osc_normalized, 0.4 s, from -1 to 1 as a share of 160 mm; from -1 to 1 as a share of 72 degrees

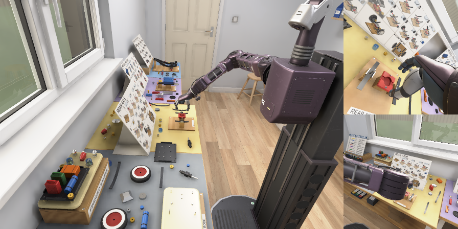R 444 -391 113, 1 -11 -99, 99 -15 3, 55, tips 13 5 105, 20 73 105, 5 73 106, -9 34 54, -18 33 49. Base. Camera 501 751 734, 1 -86 -50, -100 -3 3

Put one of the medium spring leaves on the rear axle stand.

[-0.006, -0.043, 0.070, 0.000, 0.000, 0.000, -0.38, 0.000, 0.000, 0.000, 0.000, 0.000, 0.000, 0.000, 0.000, 0.000, 0.000, 0.000, 0.000, 0.000, -0.006, 0.009, 0.000, 0.000, 0.000]
